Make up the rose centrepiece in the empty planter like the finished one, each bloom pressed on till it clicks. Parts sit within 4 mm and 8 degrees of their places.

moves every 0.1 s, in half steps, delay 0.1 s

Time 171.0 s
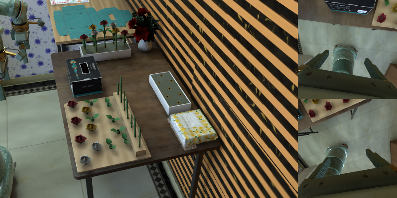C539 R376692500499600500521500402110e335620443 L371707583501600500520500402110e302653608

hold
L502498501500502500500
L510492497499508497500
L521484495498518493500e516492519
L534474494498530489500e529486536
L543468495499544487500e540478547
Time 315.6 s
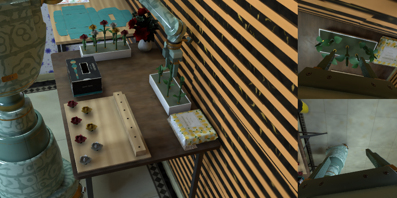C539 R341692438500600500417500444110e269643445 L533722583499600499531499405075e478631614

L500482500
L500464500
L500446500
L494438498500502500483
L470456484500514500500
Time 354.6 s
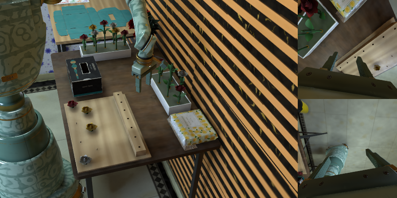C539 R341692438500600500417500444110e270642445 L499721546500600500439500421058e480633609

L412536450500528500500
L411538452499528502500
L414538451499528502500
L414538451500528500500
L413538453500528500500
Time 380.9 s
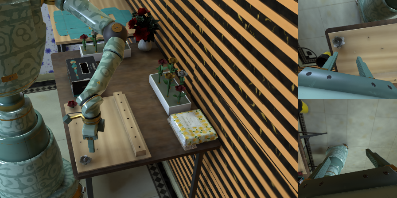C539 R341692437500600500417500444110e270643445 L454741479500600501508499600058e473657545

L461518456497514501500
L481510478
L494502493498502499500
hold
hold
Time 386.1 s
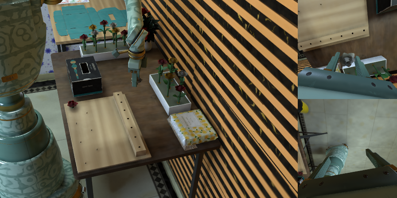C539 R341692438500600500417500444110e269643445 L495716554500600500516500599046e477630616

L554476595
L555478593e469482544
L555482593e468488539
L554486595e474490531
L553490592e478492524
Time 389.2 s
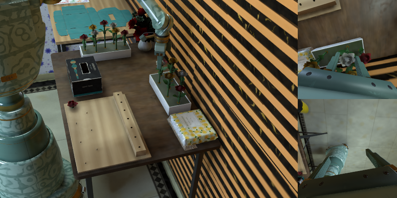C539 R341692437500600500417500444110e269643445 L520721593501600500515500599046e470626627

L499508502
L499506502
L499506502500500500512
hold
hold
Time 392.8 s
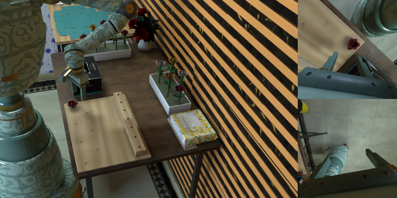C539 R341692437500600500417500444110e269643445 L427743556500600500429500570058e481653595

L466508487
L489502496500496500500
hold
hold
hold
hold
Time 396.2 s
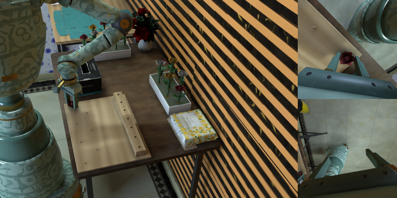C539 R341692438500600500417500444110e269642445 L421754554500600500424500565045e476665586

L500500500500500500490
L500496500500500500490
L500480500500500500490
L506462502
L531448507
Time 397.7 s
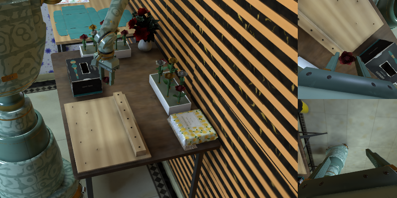C539 R341692438500600500417500444110e269642445 L464724564500600500424500565049e473628623

L600456522e474488531
L600456522
L600460522
L600462522
L602464523501498498500
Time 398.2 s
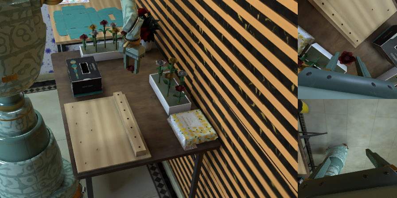C539 R341692438500600500417500444110e269643445 L488714570499600499424500565049e467624631

L604466524
L604468524
L604474524
L602482523
L587490519
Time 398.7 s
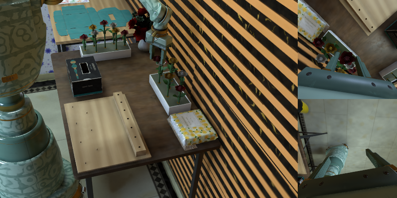C539 R341692438500600500417500444110e269643445 L518704577499600499423500564049e470625626

L563498515
L533500508
hold
L500500500501500498500
hold
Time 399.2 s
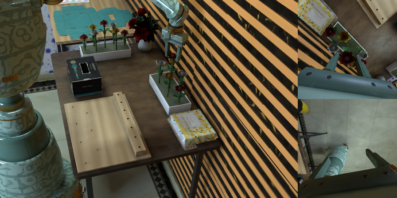C539 R341692438500600500417500444110e269643445 L533702580500600499423500564049e475628620

L499504502
L500514513
L498524523
L497526518
L499524508
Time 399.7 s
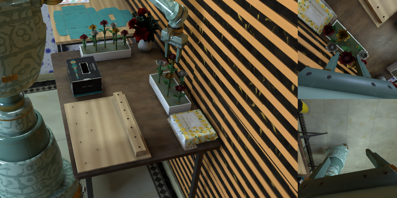C539 R341692438500600500417500444110e270643445 L533705583500600500423500564049e475628621

L500520500
L500516500
hold
L499502502
hold
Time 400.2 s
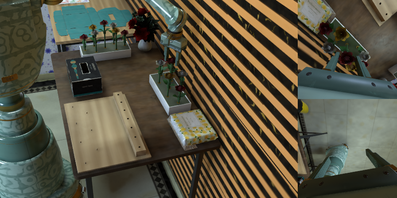C539 R341692438500600500417500444110e270643445 L532710584500600500423500564049e475628620

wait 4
L498498499
hold
hold
hold
L500500500
L500504500
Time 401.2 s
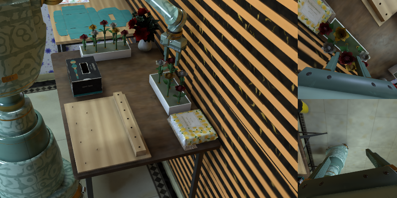C539 R341692438500600500417500444110e270643445 L532710584500600500423500564049e475628620

L500510500
L500516500
L498518499
L497524501
hold
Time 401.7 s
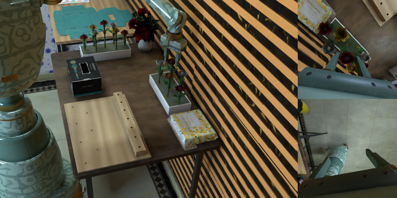C539 R341692437500600500417500444110e269643445 L532712583501600499423501564049e476629619

hold
L502522501
hold
hold
L500516500
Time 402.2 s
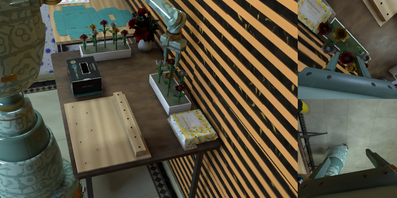C539 R340692437500600500417500444110e270643445 L532712583501600499423501564049e476629619

L502508501
L502506501
L500506500500500500510
L498506499500500500509
L500504500
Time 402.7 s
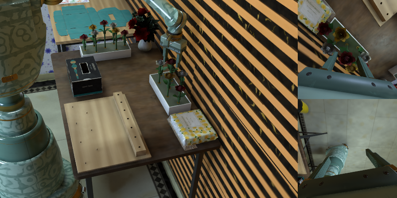C539 R341692438500600500417500444110e270643445 L532712583500600500423500564059e476629619

hold
hold
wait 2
L500488500
L500474500
L497460501
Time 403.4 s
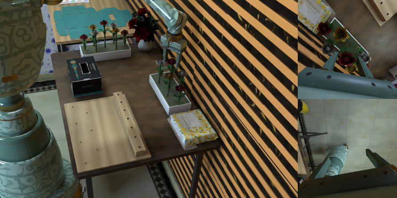C539 R341692438500600500417500444110e269643445 L532712583500600500423500564058e475629619

L497452501500500500532
L494438504
L488426510
L482420513e480492531
L482422515e481498527
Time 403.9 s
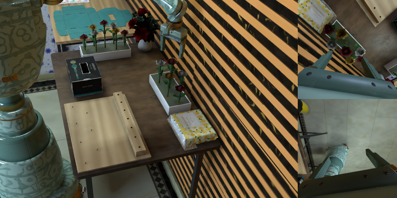C539 R341692438500600500417500444110e270643445 L531697584500600500423501564090e472625624

L482436513
L484456513
L491478507
hold
hold
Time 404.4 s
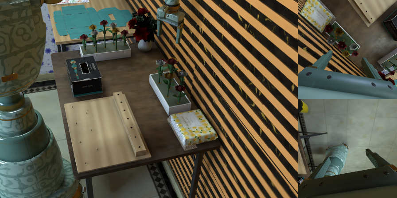C539 R341692438500600500417500444110e270643445 L527682588501600500423501564090e468624630

hold
hold
hold
hold
hold
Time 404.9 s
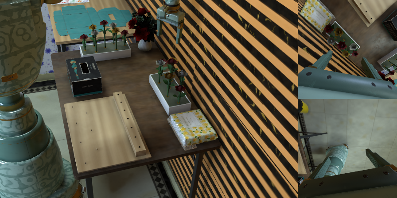C539 R341692438500600500417500444110e269643445 L527682588500600500423500564090e468624630

hold
hold
hold
hold
hold
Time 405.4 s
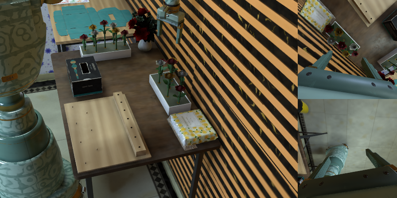C539 R341692438500600500417500444110e269643445 L527682588500600500423500564090e468624630

done
